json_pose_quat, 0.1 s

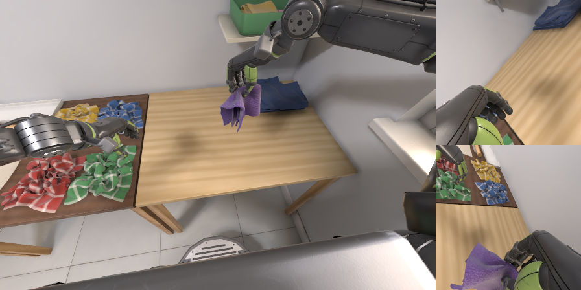R 482 -129 1127, -4 -3 -100, 71 70 -6, 9, tips 11 39 122, 21 63 125, 4 63 126, -13 58 122, -28 58 109. L 445 220 1000, 9 -4 -99, -93 35 -10, 50, tips 15 -14 125, 21 -80 126, 4 -79 125, -13 -80 122, -28 -82 109. Base. Head -8 54. Camera 96 -10 1430, 58 -8 -81, -14 -99 0
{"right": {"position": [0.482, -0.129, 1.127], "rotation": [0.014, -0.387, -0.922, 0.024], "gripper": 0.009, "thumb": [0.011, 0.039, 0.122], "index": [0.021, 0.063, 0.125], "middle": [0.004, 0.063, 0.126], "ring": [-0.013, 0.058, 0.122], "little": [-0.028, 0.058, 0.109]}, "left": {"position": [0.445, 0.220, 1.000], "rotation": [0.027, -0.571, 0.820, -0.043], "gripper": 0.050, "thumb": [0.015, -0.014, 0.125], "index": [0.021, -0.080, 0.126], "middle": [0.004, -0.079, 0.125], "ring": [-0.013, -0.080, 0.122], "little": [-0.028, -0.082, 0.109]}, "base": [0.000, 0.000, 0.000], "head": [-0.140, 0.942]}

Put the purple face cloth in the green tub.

{"right": {"position": [0.491, -0.147, 1.157], "rotation": [0.022, -0.439, -0.898, 0.035], "gripper": 0.000, "thumb": [0.018, 0.061, 0.112], "index": [0.020, 0.046, 0.120], "middle": [0.005, 0.053, 0.122], "ring": [-0.012, 0.056, 0.122], "little": [-0.028, 0.057, 0.109]}, "left": {"gripper": 0.051, "index": [0.020, -0.080, 0.125], "ring": [-0.012, -0.080, 0.122]}}
